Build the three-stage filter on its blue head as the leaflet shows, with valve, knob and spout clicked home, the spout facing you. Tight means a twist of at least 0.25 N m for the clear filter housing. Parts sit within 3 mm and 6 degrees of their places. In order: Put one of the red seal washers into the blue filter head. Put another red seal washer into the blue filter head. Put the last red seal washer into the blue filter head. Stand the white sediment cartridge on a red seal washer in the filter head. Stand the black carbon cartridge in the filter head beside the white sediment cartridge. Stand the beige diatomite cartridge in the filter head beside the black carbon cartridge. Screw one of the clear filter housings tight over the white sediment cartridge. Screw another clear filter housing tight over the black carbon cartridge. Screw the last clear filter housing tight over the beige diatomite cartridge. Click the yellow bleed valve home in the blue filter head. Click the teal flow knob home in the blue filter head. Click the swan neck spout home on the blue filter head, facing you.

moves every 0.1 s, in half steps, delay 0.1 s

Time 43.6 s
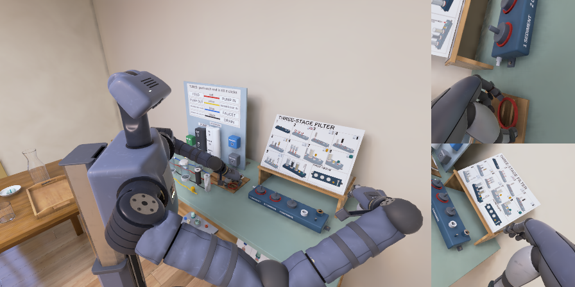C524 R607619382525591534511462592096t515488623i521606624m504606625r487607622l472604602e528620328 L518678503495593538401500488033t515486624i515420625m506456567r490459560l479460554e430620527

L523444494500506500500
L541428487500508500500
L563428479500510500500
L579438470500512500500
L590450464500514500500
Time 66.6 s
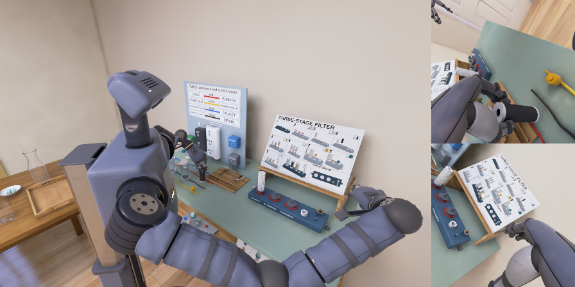C524 R607619382525591534511462592096t515488623i521606624m504606625r487607622l472604602e528620328 L477656517528593522439500579025t515474624i524434626m506434625r491459557l479459552e391643486

L600452479499492498500
L599454478499490498500r500498499
L599454475499490498500
L598454470499490498500
L598452468499488498500
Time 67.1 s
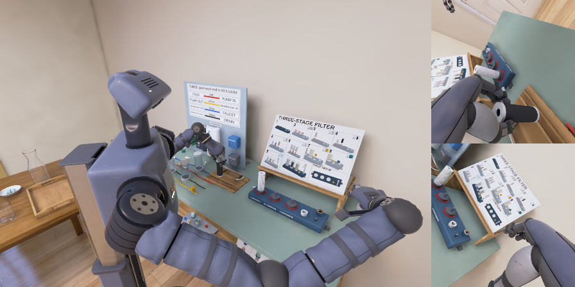C524 R607619382525591534511462592096t515488623i521606624m504606625r487607622l472604602e528620328 L503644511526594524432500573025t515474624i524434626m506434625r490457556l478458551e409640506

L595452465499488498500
L594450460499488498500e591444565
L592448457499488498500e594432560
L585448455499488498500e590426552
L575452458499488498500e585434536
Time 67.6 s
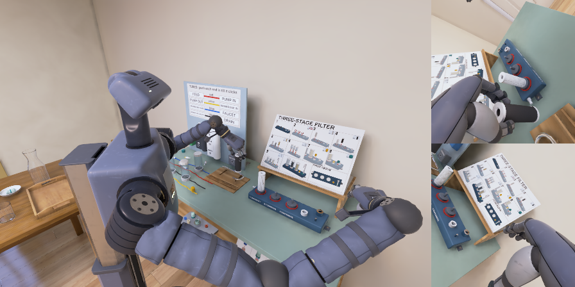C524 R607619382525591534511462592096t515488623i521606624m504606625r487607622l472604602e528620328 L527631501522594526424500565025t515474624i524434626m506434625r490457556l478458551e432625525

L569458461499488498500e588462515
L569458455497488497500e609502487
L576456447496488498500e629520468
L582456439497490500500
L585462434500490500500
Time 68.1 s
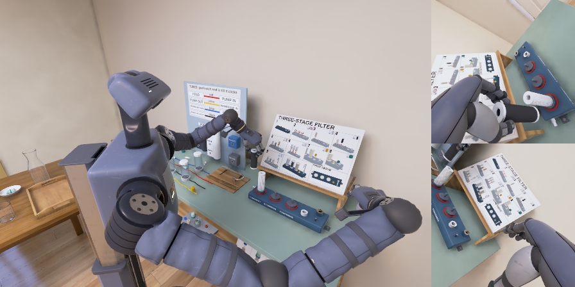C524 R607619382525591534511463592096t515488623i521606624m504606625r487607622l472604602e528620328 L546620489519594526417501556025t515474624i524434626m506434625r490457556l478458551e460618526

L581480432500490497500
L573504434500490497500
L560538444499490498500
L547568456499492498500
L531590472499492498500
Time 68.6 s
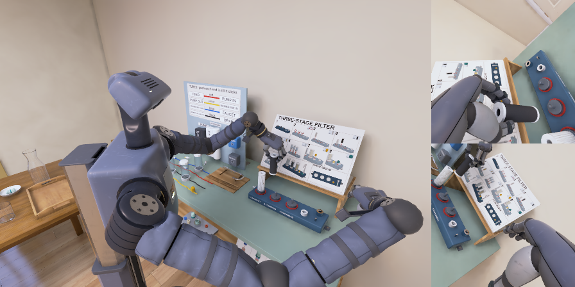C524 R607619382525591534511462592096t515488623i521606624m504606625r487607622l472604602e528620328 L566621472517595528412501548025t515474624i524434626m506434625r490457556l478458551e486620513

L517596483499492498500
L506580492
L500554497500496500500
L500528500
hold
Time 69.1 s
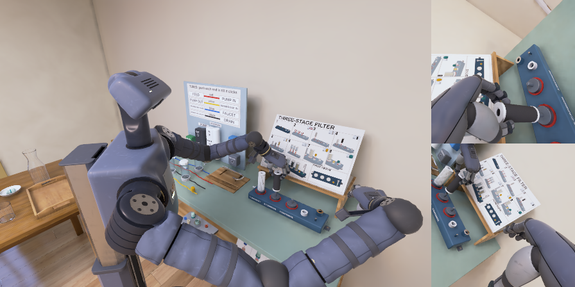C524 R607619382525591534511462592096t515488623i521606624m504606625r487607622l472604602e528620328 L569641469515595528410502543025t515474624i524434626m506434625r490457556l478458551e483629508

Lt504474491i497515495
hold
hold
L498504501
L498510501
